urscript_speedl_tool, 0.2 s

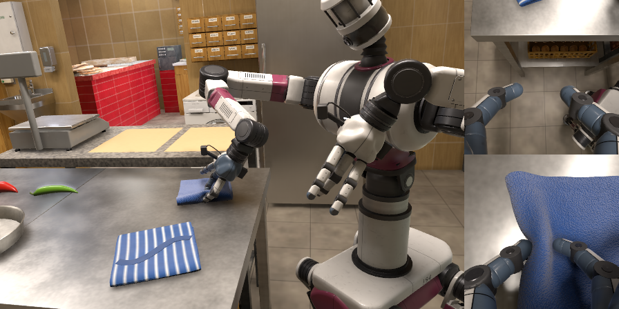R -112 464 1011, -62 78 7, -5 -13 99, 21, tips 0 -19 145, 23 102 129, 0 20 146, -23 98 133. L 153 297 662, -55 82 17, 29 0 96, 40, tips 0 30 145, 23 -102 129, 0 -28 146, -23 -102 129. Camera 446, -3 32 95, 100 8 0

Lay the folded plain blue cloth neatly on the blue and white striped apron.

speedl(in_tool([0.001, 0.014, 0.001, 0.00, 0.00, 0.00]), a=5) # right
rq_move(250) # right
set_thumb([0.000, 0.012, 0.000]) # right
set_index([0.000, 0.000, 0.000]) # right
set_middle([0.000, -0.012, -0.002]) # right
set_ring([0.000, 0.000, 0.000]) # right
speedl(in_tool([0.000, 0.000, 0.000, 0.00, 0.00, 0.00]), a=5) # left
rq_move(173) # left
set_thumb([0.000, 0.000, 0.000]) # left
set_index([0.000, 0.000, 0.000]) # left
set_middle([0.000, 0.000, 0.000]) # left
set_ring([0.000, 0.000, 0.000]) # left
